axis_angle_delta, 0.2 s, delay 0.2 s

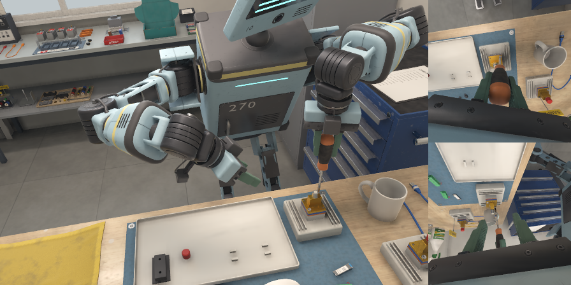R 516 -147 225, -16 64 -75, -97 -23 0, 50. L 504 45 241, 0 1 -100, 40 92 1, 29. Base. Camera 1041 -293 740, -78 11 -61, 20 98 -7

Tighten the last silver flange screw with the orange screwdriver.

right position: 0.0 0.0 0.0; rotation: 0.61 -0.78 -0.10 0.1
left position: 0.0 0.4 0.1; rotation: 0.00 -0.01 1.00 53.8; gripper: 0.1
base: 0.0 0.0 0.0
